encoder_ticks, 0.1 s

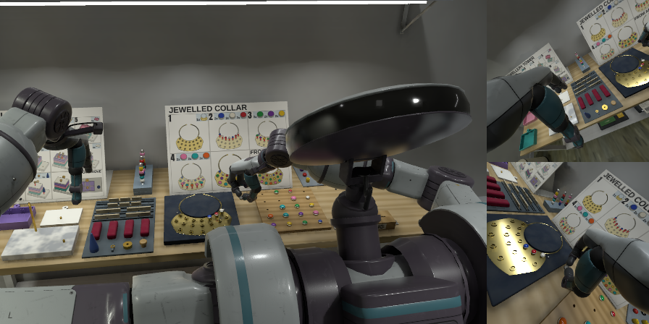R joints 109 31 -74 106 51 -70 43, 776 66 53, 5 4 -100, 85 52 7, 0, tips 24 43 134, 28 69 136, 9 55 79. L joints 97 94 -40 120 85 -74 29, 603 495 252, 0 0 -100, -100 0 0, 119, tips 21 14 152, 30 -130 154, 6 -130 154. Torso joints 284. Base. Camera -352 283 795, 87 -17 -47, -18 -98 2
3285,2396,1207,3256,2625,1255,2537,0,24,43,134,28,69,136,9,55,79,3153,3116,1588,3418,3012,1203,2378,119,21,14,152,30,-130,154,6,-130,154,284,0,0,2048

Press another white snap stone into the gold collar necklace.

3289,2338,1193,3255,2594,1224,2587,0,25,48,132,28,64,134,9,55,79,3152,3117,1587,3418,3013,1205,2378,119,21,14,152,30,-130,154,6,-130,154,284,0,0,2048
